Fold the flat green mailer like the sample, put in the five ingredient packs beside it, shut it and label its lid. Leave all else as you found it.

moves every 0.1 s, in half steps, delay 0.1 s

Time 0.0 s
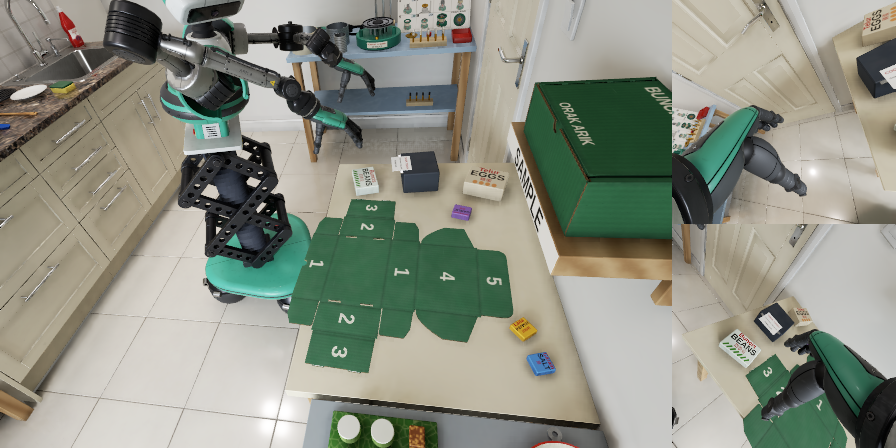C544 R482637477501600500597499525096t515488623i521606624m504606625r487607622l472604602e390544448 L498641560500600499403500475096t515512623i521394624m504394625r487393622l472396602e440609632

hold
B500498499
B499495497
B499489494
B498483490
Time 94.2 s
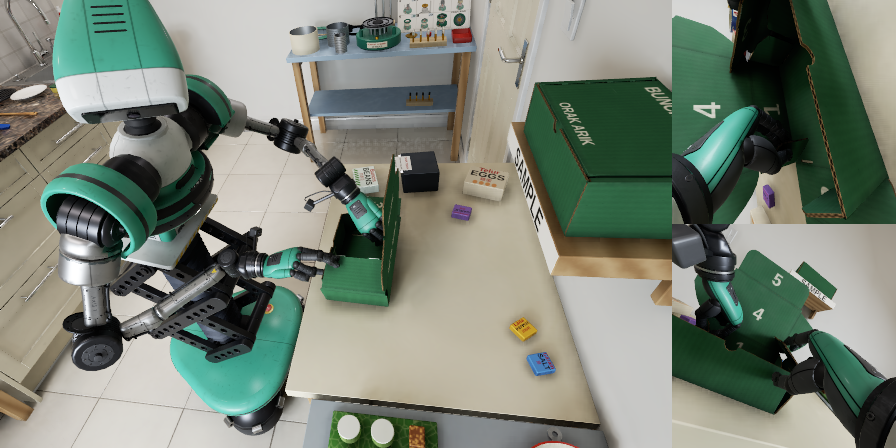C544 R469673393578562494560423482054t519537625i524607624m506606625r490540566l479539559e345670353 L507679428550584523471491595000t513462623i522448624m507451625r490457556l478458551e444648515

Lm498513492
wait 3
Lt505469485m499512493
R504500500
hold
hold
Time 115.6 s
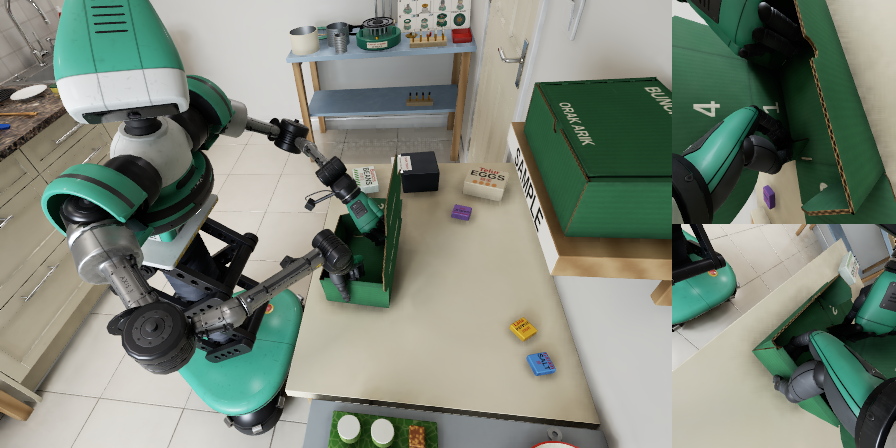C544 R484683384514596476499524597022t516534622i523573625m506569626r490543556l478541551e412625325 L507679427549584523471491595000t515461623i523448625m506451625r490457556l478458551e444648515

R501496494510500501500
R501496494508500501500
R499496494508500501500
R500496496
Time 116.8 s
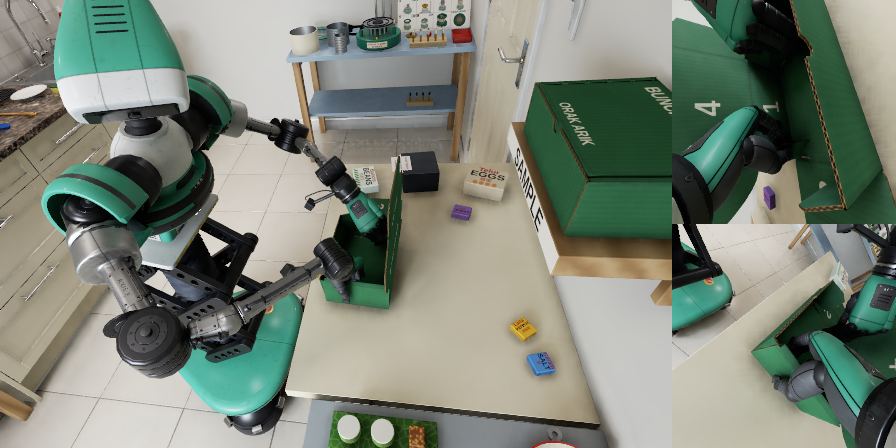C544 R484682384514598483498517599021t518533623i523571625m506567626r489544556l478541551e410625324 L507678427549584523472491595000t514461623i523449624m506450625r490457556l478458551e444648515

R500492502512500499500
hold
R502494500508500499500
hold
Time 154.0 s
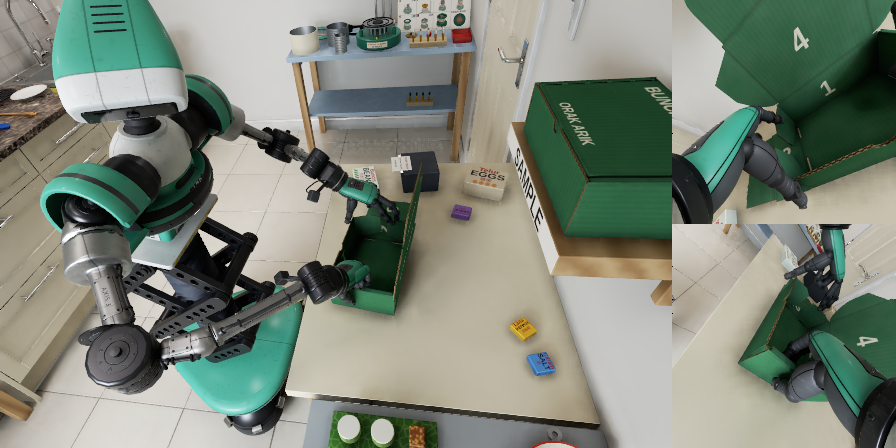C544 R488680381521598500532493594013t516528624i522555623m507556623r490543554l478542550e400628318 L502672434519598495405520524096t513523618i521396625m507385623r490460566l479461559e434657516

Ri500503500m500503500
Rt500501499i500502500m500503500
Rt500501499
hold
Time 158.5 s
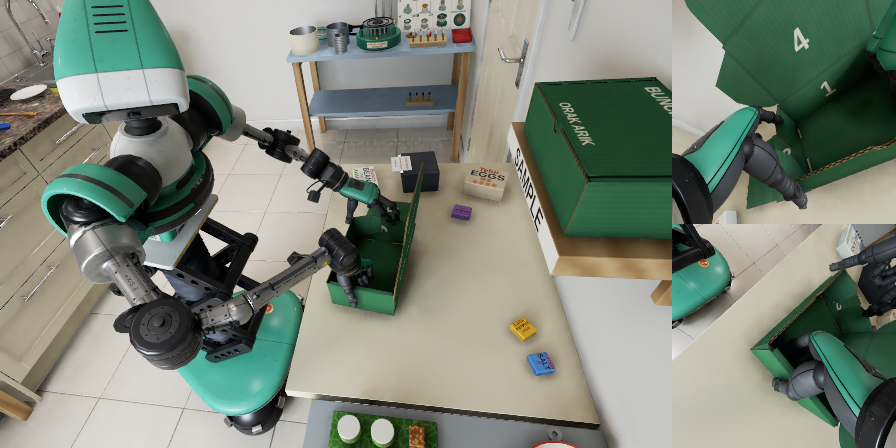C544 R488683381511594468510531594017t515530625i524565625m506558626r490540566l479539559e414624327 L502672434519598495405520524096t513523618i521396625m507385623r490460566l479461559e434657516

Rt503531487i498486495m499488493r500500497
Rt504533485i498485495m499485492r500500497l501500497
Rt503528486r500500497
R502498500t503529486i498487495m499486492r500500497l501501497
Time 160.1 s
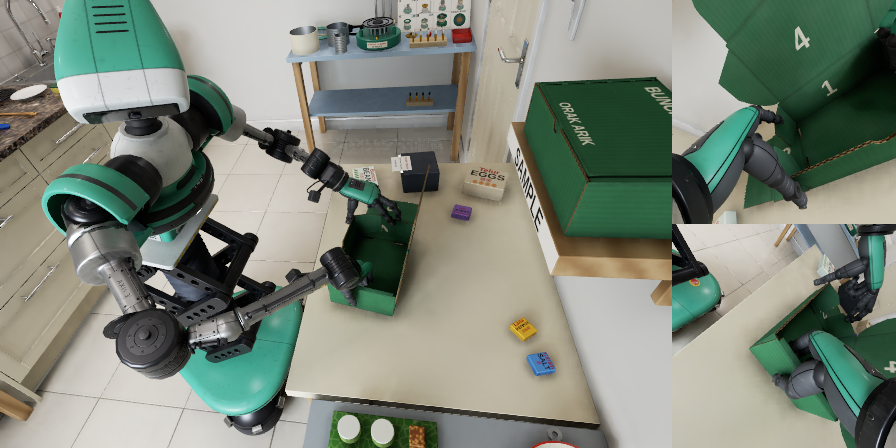C544 R488682380512599488506511599004t517535624i523556623m507552623r489546560l478541552e410626324 L502672434519598495405520524096t513523618i521396625m507382622r490460566l479461559e435657516

R500496500506502499500t500532485
hold
Rt499530486m500493497r500499499
R498500502500502498500t497523490i499495498m500497498
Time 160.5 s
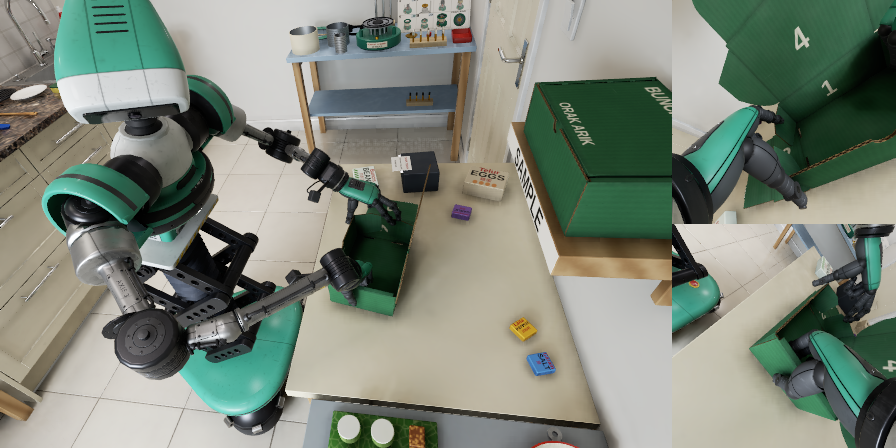C544 R488681380512599489506510599004t517536624i523557623m506552623r489546560l478542551e409626323 L502672434519598495405520524096t513523618i521396625m507382622r490460566l479461559e435657516

R498504502492504499500t496519493i500498499m500499499
R496506502488504500500t496515495i500499500m499500500
R497506504486504500500t496513495i500499499
R499506504484504502500t496511496i500499499m500499500
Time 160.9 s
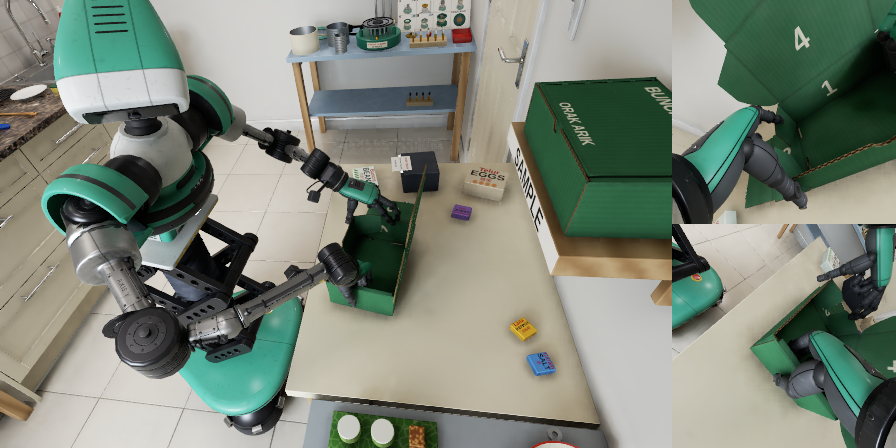C544 R487682380512597480509519598005t516536624i523559624m506554624r489546559l478542551e410625324 L502672434519598495405520524096t513523618i521396625m507384623r490460566l479461559e434657516

R498506502484504502500t496509497m501500500r501499499 Lm500504501
R498506500490502501500t496508497i500498500 Lm500503501
R500502500t496507497i500498500r500499499
Rr500499499
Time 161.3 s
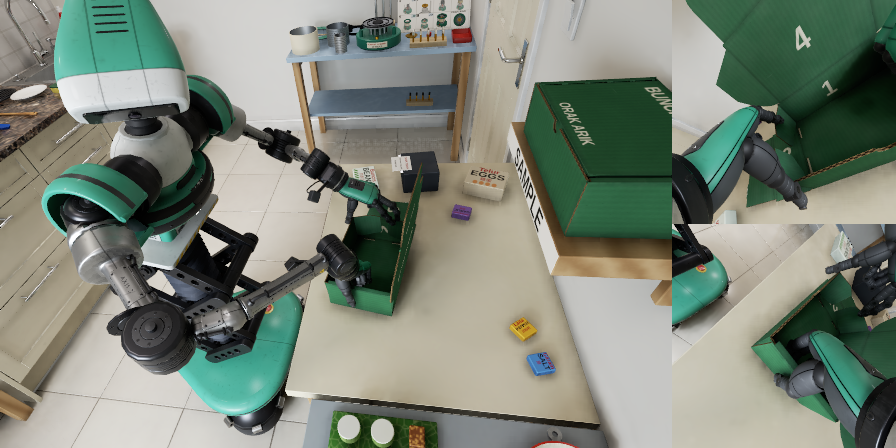C544 R487683380511596472510527596007t515536624i524560624m507556624r490545558l478542551e412624325 L502672434519598495405520524096t513524618i521396625m507384623r490460566l479461559e434657516

Rt496506498r500499499
Rr500499498
Ri500498500
Rt496507498
R500498498m500498500
Rt497507498i500497499
hold
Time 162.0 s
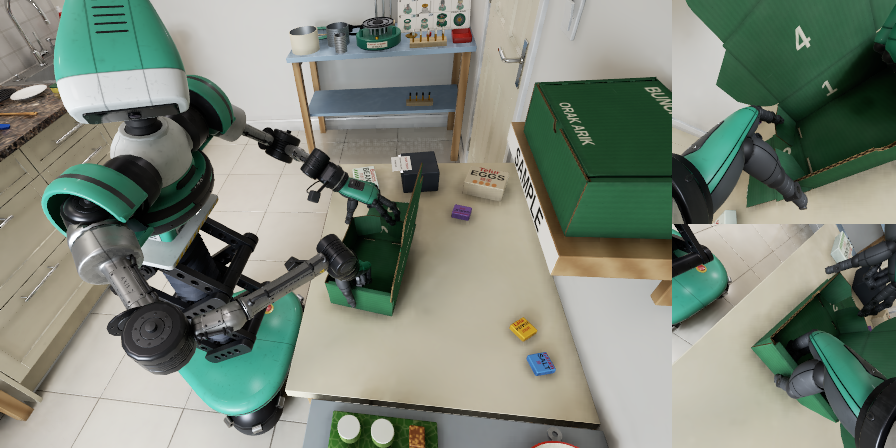C544 R487683380511596472510527596007t514536624i524560625m507556625r490544557l478542551e412624325 L502672434519598495405520524096t513524618i521396625m507384623r490460566l479461559e435657516

hold
Rt498504498i500498499
Rt500501500i500499500m500499500
Rt500499500i500501500m500501500
Rt500499500i500502500m500502500
Rt500498500i500502500m500503500
Rt500498500i500502500
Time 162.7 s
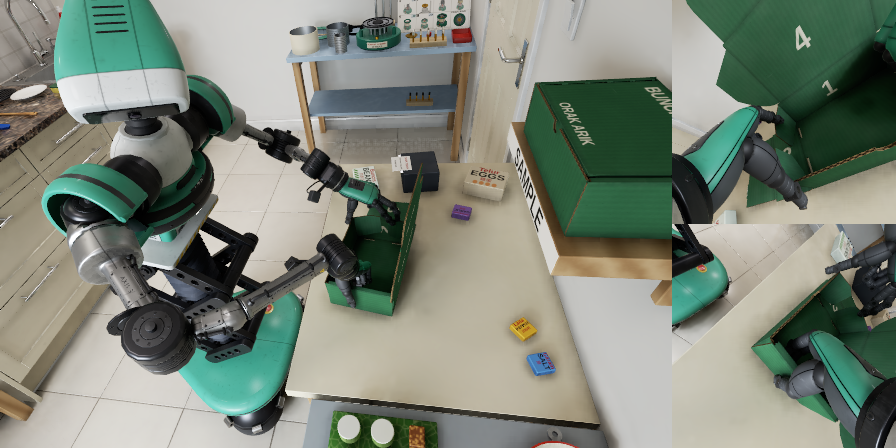C544 R487683380511596472510527596011t515534624i524562625m507558625r490544557l478542551e412624325 L502672434519598495405520524096t513524618i521396625m507384623r490460566l479461559e435657516

Rm500502500
Ri500501500
R500498500504504498500
R502488502509510495500
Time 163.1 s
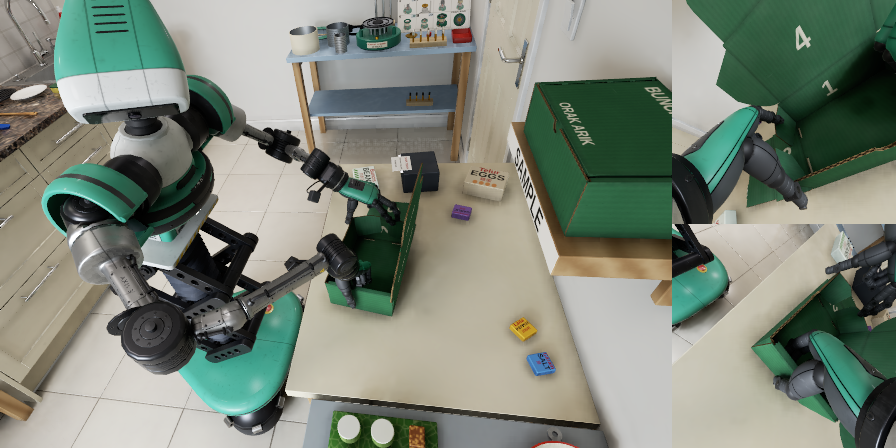C544 R487683380511596473511526596015t515533624i524564625m507560625r490544557l478542551e412624324 L502672434519598495405520524096t513524618i521396625m507384623r490460566l479461559e435657516

R502482500517516492500
R502480500523518491500m500499500
R502484498527518491500
R501492496535518490500t499504499m500498499
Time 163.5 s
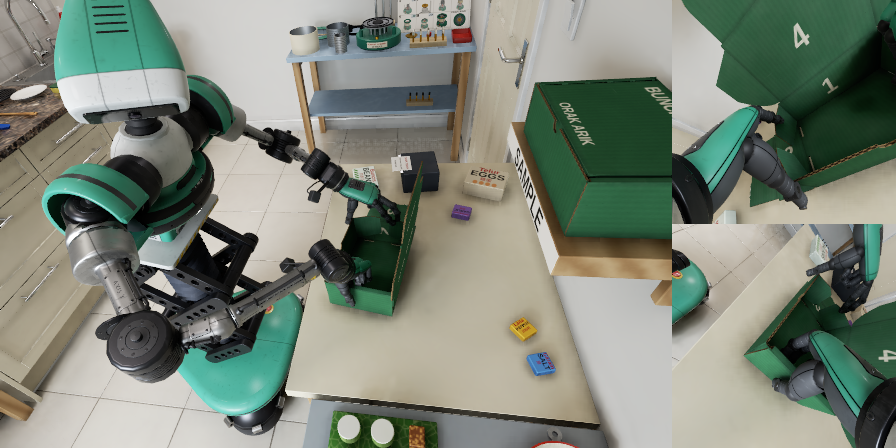C544 R488679381514598486524511597021t515527625i524565625m507561626r490544557l478542551e406625321 L502672434519598495405520524096t513524618i521396625m507384623r490460566l479461559e435657516

R499498494533514492500t499507498i500499500
R500500496520508496500t499508498i500497500m500497499r500499500
Rt500509498i500497500
Rt500509498
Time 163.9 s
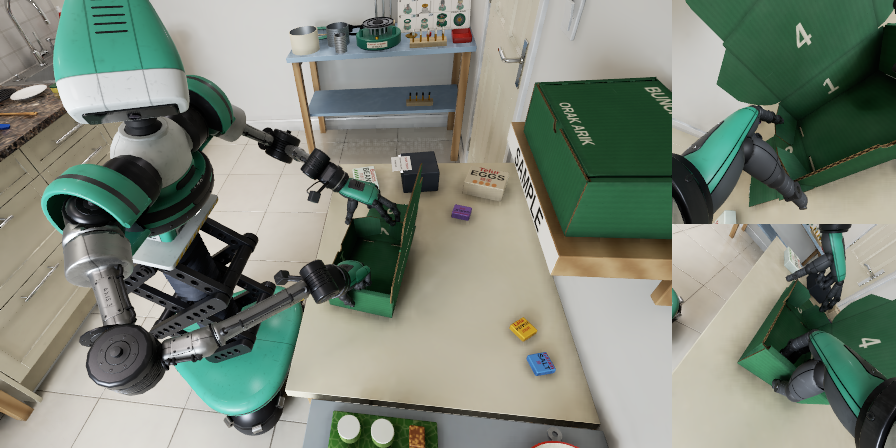C544 R488679380517598500531495595019t514528625i524562625m507561625r490544557l478542551e400627318 L502672434519598495405520524096t513524618i521396625m507384623r490460566l479461559e435657516

Rt500510498
R500500500t500508498i500501500m499498499r500499503l500499502
Rt501504499i500496501m499499500r500497510l501497509
Rt501503499
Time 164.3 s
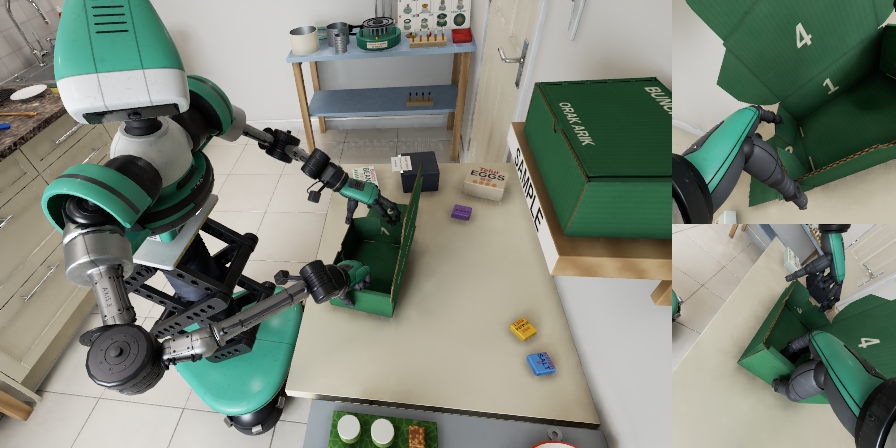C544 R488679380518598500531495595017t514529625i524562625m506560625r490542560l478540554e400627318 L502672434519598495405520524096t513524618i521396625m507384623r490460566l479461559e435657516

Ri499495500
Rt501509498i499495498m500497499r500500502
Rt502522493i498490496m500491496r500500499l500501498
Rt504534486i497486494m499486493r500500497l501500497
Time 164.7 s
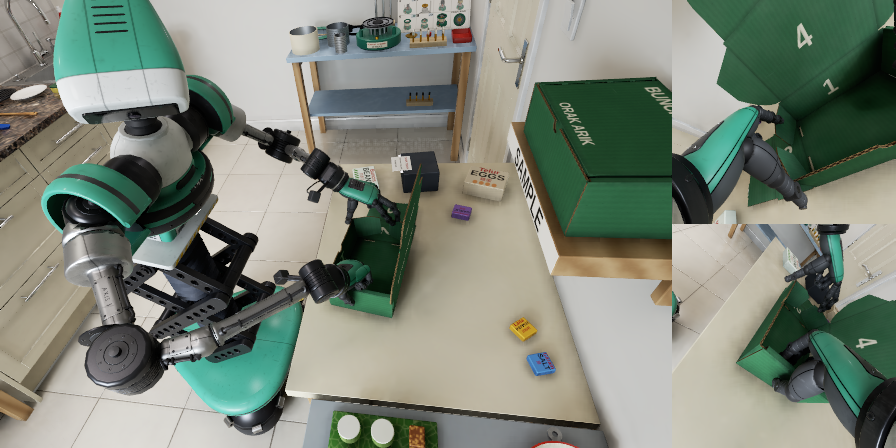C544 R488679380518598500531495595010t515531624i524556625m506556624r490541564l479539559e400627318 L502672434519598495405520524096t513523618i521396625m507384623r490460566l479461559e435657516

Rt504535484i497486494m499488493r500500497l501500497
Rm499488494r500501497l501501497
Rr500501497l501501497
Ri498488495
R502502502t503531486r500501497l500500498
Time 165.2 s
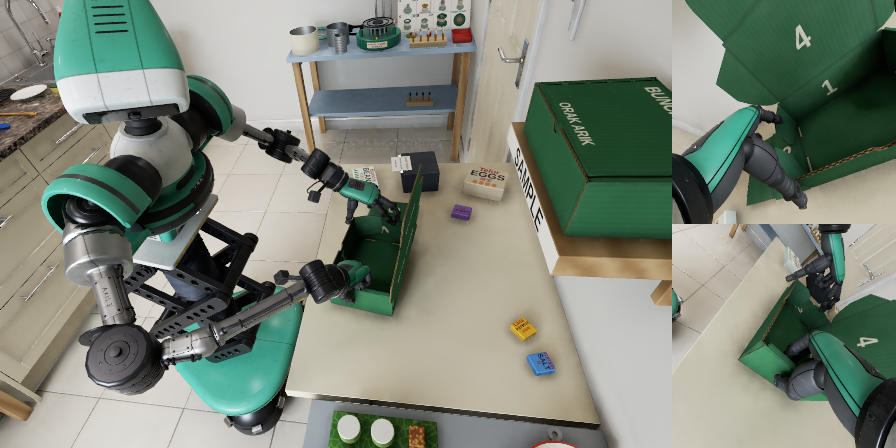C544 R487679380517598500530495595003t515535623i522554624m506554623r490542559l479540554e400627318 L502672434519598495405520524096t513523618i521396625m507384623r490460566l479461559e435657516

Rt503530486l500500498
hold
Rr500501498l500501499
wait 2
R500508502t502530486m500488494l500501499
R500514502
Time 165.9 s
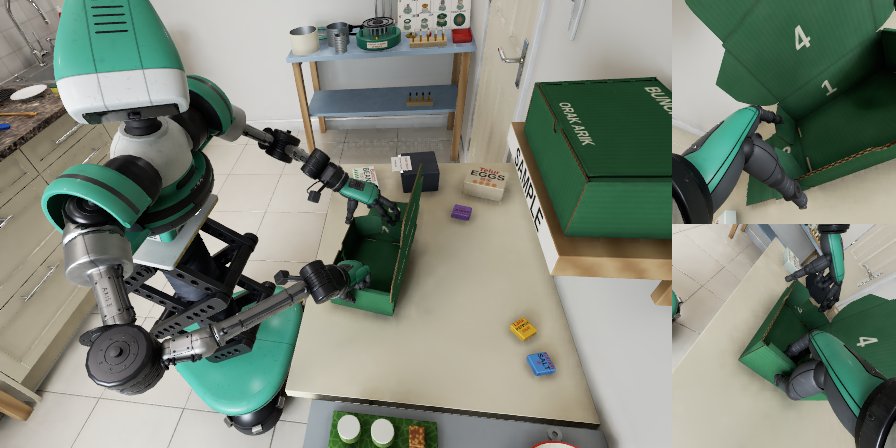C544 R488679380518598500531495595003t515536623i522554624m506554623r490543556l478541552e400627318 L502672434519598495405520524096t513523618i521396625m507384623r490460566l479461559e435657516

R498520502
R498526502500502500500
R498530502
R498534502t504531485i498487494m497489494e502504502
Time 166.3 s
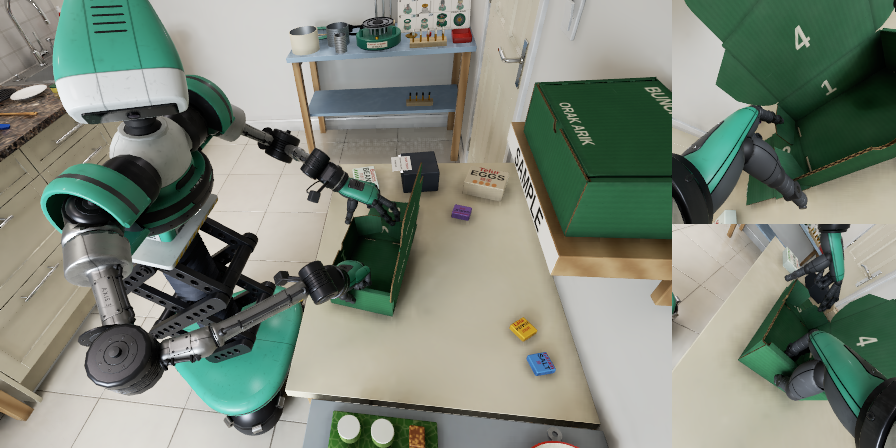C544 R488679380519598500531494595003t515535623i522554624m508554623r490543556l478542551e400627318 L502672434519598495405520524096t513523618i521396625m507384623r490460566l479461559e435657516

R498536502
hold
hold
Rt504527488i498489495m499491495
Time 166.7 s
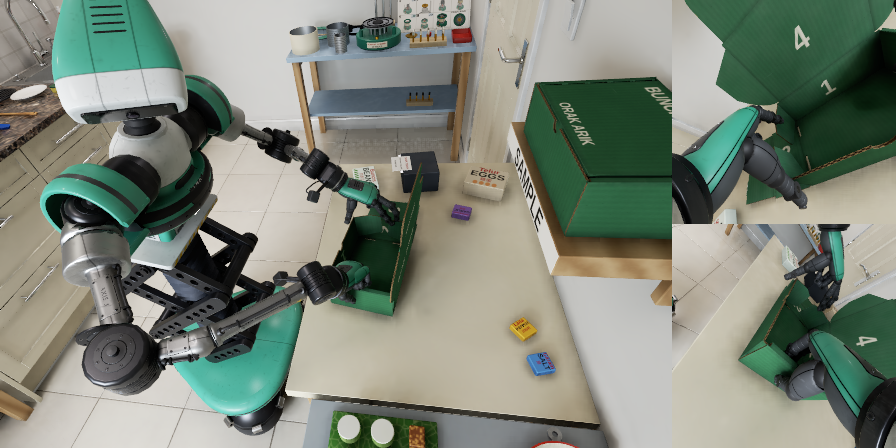C544 R488680380520598500532494595003t514535623i523553624m506554623r490544555l478542551e400627318 L502672434519598495405520524096t513523618i521396625m507384623r490460566l479461559e435657516

Rt502512496i499495498m500496498
Rt500499500i500501500m501500500
Rm500501500
R498530500t500500499i500503500m500503500
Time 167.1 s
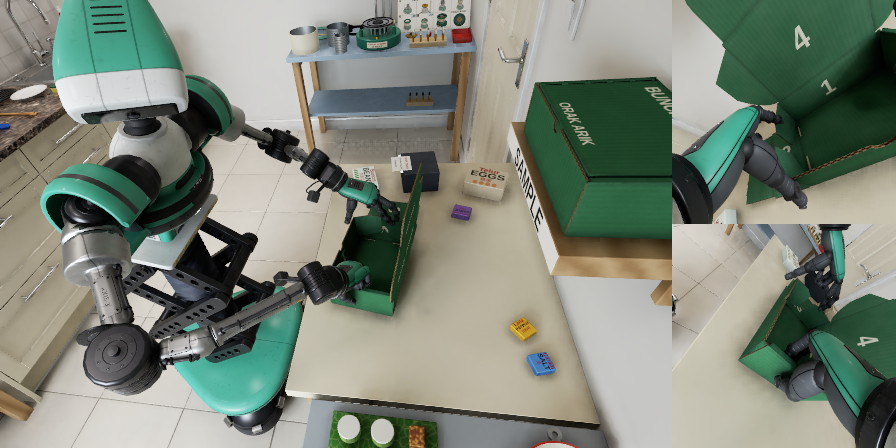C544 R488680381520598500532494595007t514532624i523553624m507554622r490544554l478542551e400627318 L502672434519598495405520524096t513523618i521396625m507384623r490460566l479461559e435657516

Rt500500499i500503500m500503500
Rt500499499i500505500m500504500
Rm500503501r500500502
hold
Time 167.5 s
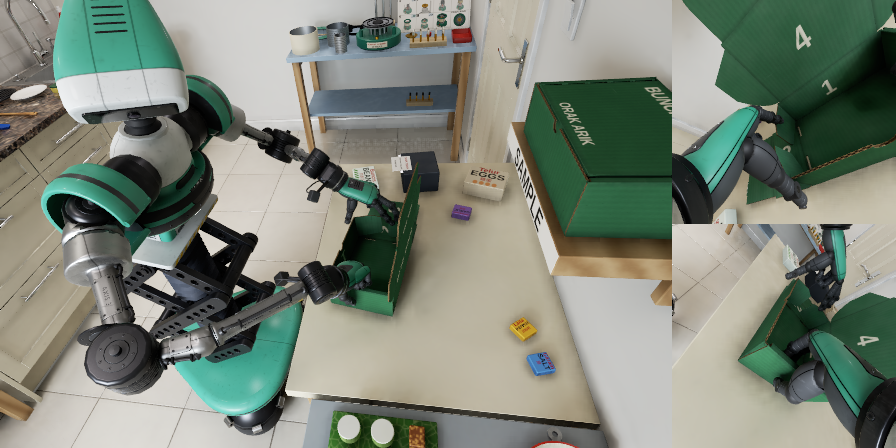C544 R488680381520598500531494595013t514529623i523558624m507558622r490543553l478542551e400627318 L502672434519598495405520524096t513523618i521396625m507386623r490460566l479461559e435657516

hold
hold
Rr500500503
Rt500501500
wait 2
Rr500501504
hold
Rt501502500
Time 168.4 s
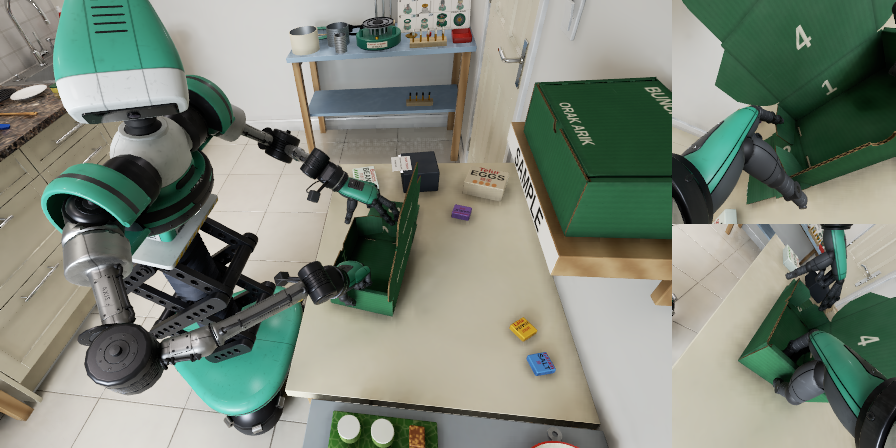C544 R488681381520598500531494595015t514529623i523559624m507559623r490543554l478542551e400627318 L502672434519598495405520524096t513523618i521396625m507386623r490460566l479461559e435657516

Rt501503500r499501504
Rr499501505
R496524497t501503499
R496518497
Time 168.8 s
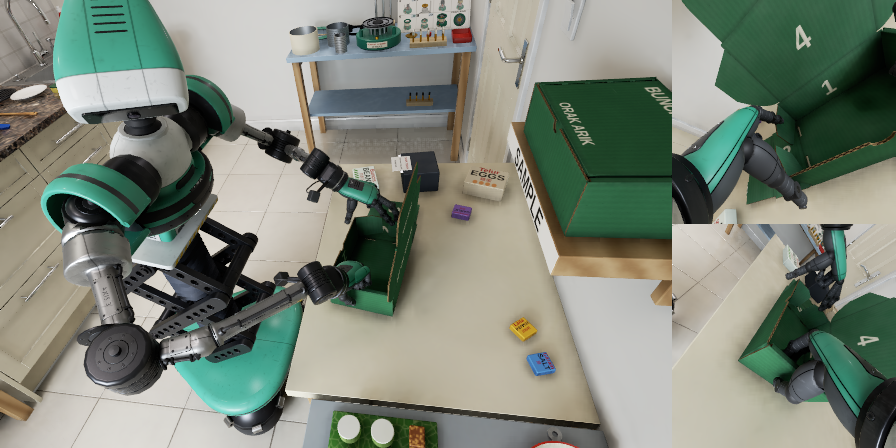C544 R488680381521598500531494595014t514530623i523559624m507559623r490544555l478542551e400627318 L502672434519598495405519524096t513523618i521396625m507386623r490460566l479461559e435657516

R498510498t501503499r500501504
R498502498t500502499
R500496500t500502499
R500494500
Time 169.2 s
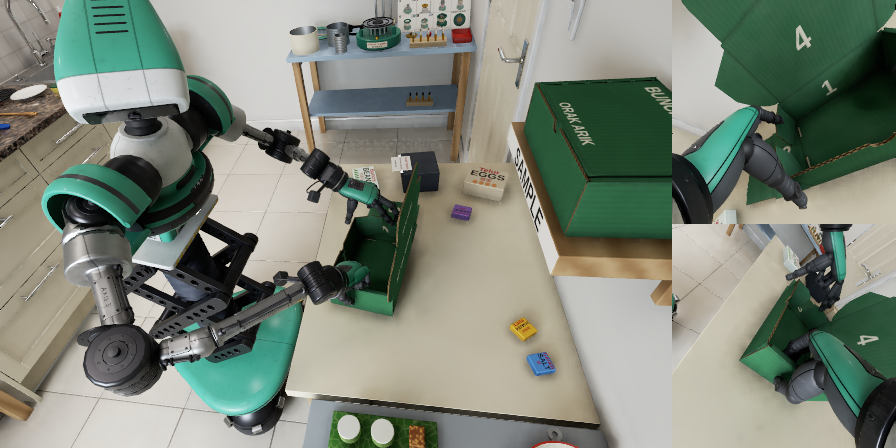C544 R487680380519598500531494595012t515532622i523559624m507559623r490545558l478542551e400627318 L502672434519598495405520524096t513523618i521396625m506386623r490460566l479461559e435657516

Rr500499500
Rr500499497
hold
Rt500497502i501503502m500502502r500497506l501498506 Lt502488505i503501501m500509502
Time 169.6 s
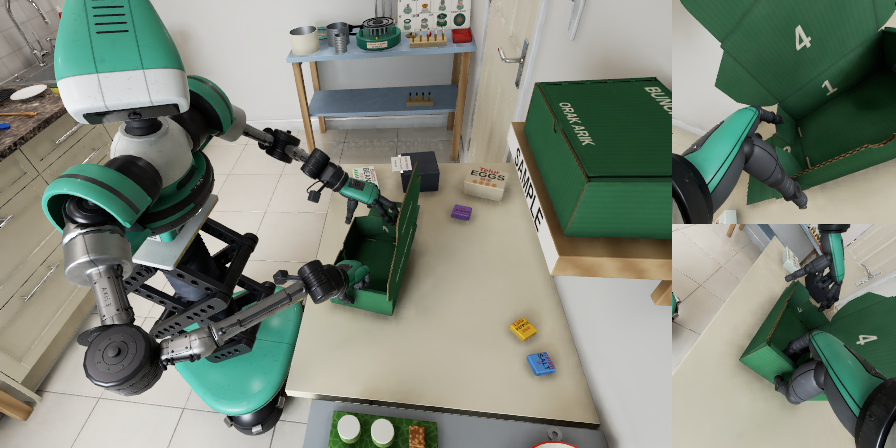C544 R487679380518598500531494595012t515533622i523559624m507559623r490544557l478542551e400627318 L502672434519598495405520524096t513523618i521396625m506386623r490460566l479461559e435657516

Rt500494503i501500502m500499502r500496509l501497509 L500492500t502482506i503507501m500515502
Ri501498501m500498501 L500478500t502480505i502512501m500519502
R500502502i500495500m500496500 L502456500t501498501i500511500e520482496
R500504502t500499500i500494500m500495500 L502442500t501505499i500509499m500511500
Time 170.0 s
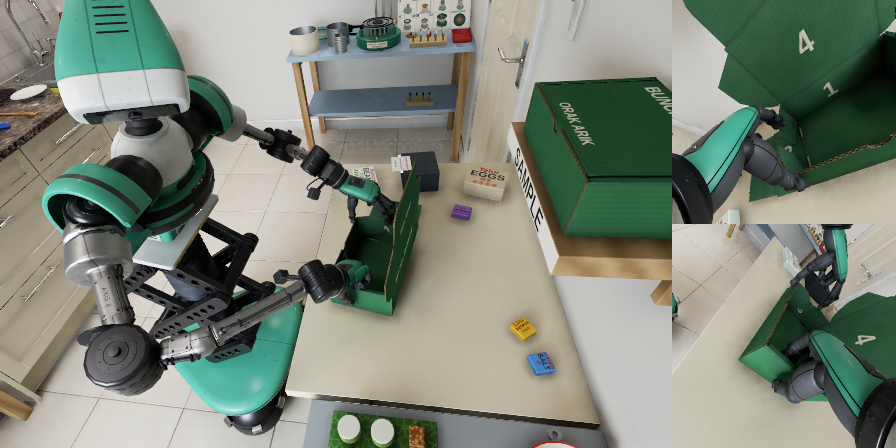C544 R488679381518598500531494595016t515527625i524558626m507557625r490540565l479539559e400626318 L502668434518598495405519524084t515506624i524408626m506404625r490460566l479461559e437656516

Ri500494500 L500442504498510500500i500509500m500512500
R500506502i500494500m500495500 L499454510496524499500i500511500m500512500
R500510502t501509498i499497498m499498498l500501500 L500470518491540495500i500512500m500512500
R498514500t502520495i498492496m499493496r500501499l500501498 L499486524489552493500i500511500m500512500
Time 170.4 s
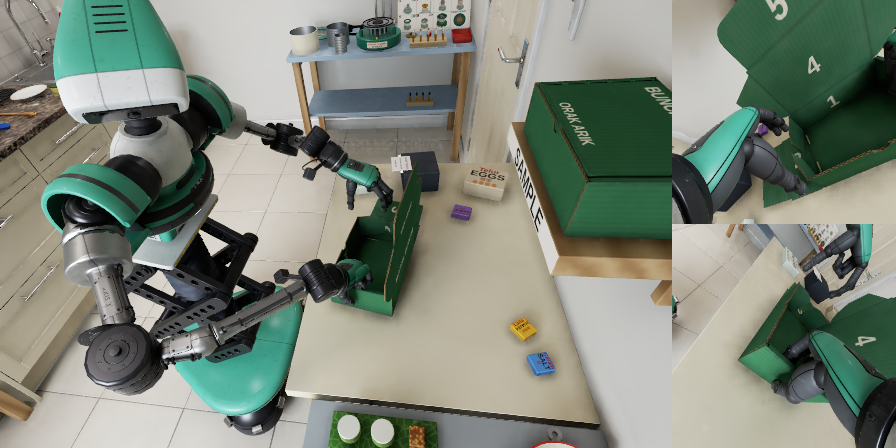C544 R488679381519598500531494595012t515527624i524554626m507553626r490540565l479539560e400626318 L502658435519598491409521535078t515511623i524419626m506417626r490460566l479461559e438653518

R498514498t503530489i497488493m499489493r500501498l501500497 L499492526487560494500t500484503i500503499m500504499
Rt503532486i497485492m499487492r500501497l501500497 L499494526487562494500t500495501i500501500m500501500
Ri496486493 L501494526485560492500t500493500i500502500m500503500
Rt503532486i494486494m498487493r500501497l501500498 L503494526485560492500t500493499
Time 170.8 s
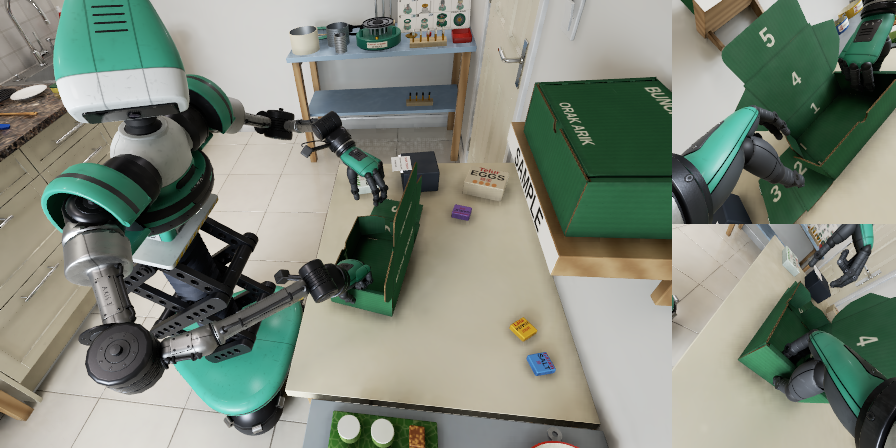C544 R488680381519598500532494595003t516533623i526551624m506551623r490541561l479539556e400627318 L501656441516595473437531571063t515503625i524426625m506425625r490460566l479461559e431645535

Rl500500498 L505494526485560492500t500490500
Rt505531486i498484493r500501497l500500498 L505494526485560494500t500489500
L505496524487560494500t500488500
Rr500501497l500501498 L505498522487560492500t500488500
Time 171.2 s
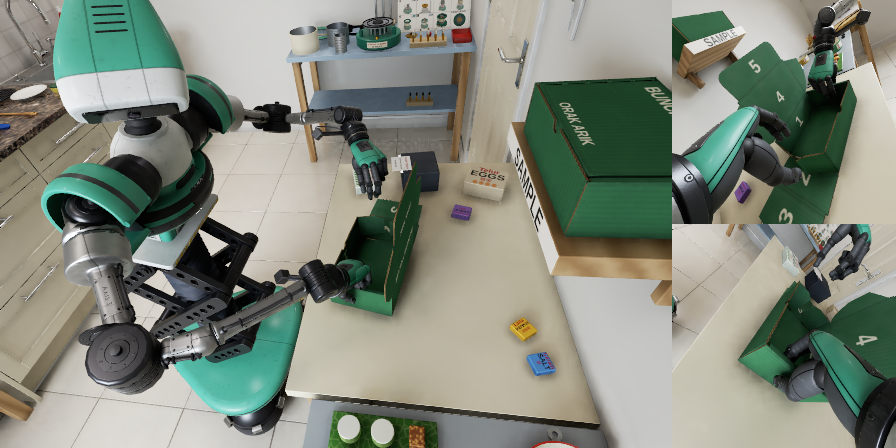C544 R488680381519598500532494595003t515533623i523552625m509552624r490542558l479539554e400627318 L502654445508591460469540586049t515492625i524428625m506428625r490460566l479461559e430643537

L504516514487558494500i500501500m500501500
L503536508487552494500t501486498i499507499m500507498r500500499l500500499
Rl500501499 L502536502491538495500t500499500i500499500m501500500r500500501l500501500
L502524500496522497500t499498500i500498500m500498500r500500501
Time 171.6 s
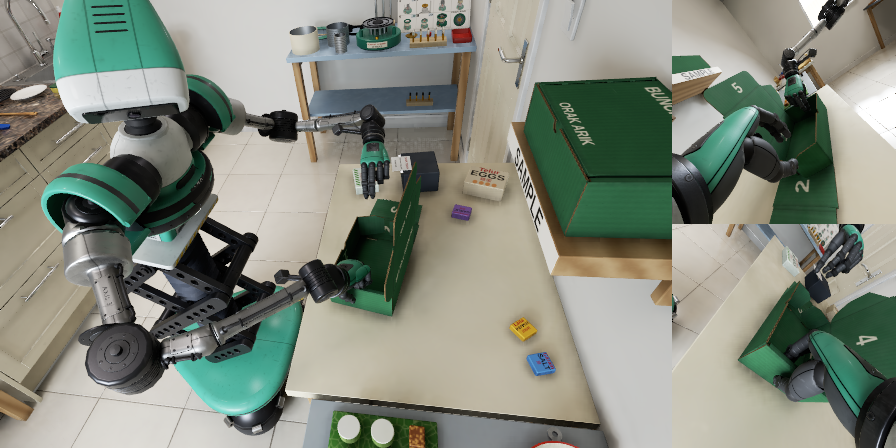C544 R488680381519598500532494595003t515533623i523552625m509552624r490543556l478541552e400627318 L502659448494587450509550586030t516477624i523432625m506432624r490460565l478461559e437647526

L500510500500510498500m500496501
hold
hold
hold
hold
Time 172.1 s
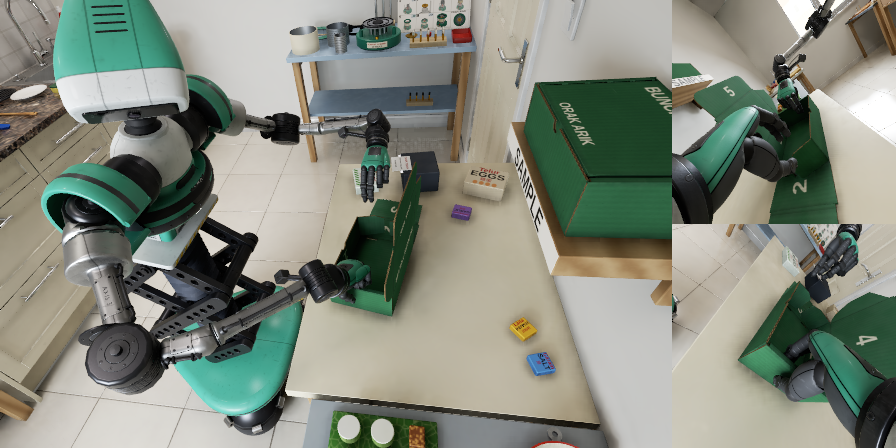C544 R488680381519598500532494595003t515533623i523552625m509552624r490543556l478541551e400627318 L502661448492587450514550585035t515478624i523428625m506428625r490460566l478461559e438647525

L502502500
L504502500
Ri497485493m496486492l500501499
hold
hold
